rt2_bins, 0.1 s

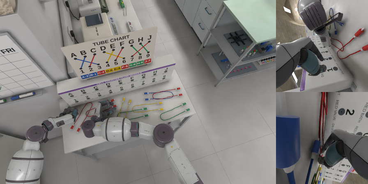R 888 101 894, 17 -85 -49, 98 16 6, 7, tips 20 39 153, 23 78 155, 9 55 93. L 898 347 1013, 83 -25 -50, 26 96 -6, 8, tips 22 -38 153, 24 -78 155, 9 -55 93. Base. Camera 427 47 2002, 42 -13 -90, -29 -96 0

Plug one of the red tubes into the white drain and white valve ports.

0 128 128 128 128 128 128 251 128 130 128 128 126 128 128 128 128 128 128 128 128 128 128 239 128 128 128 128 128 128 128 128 128 128 128 128
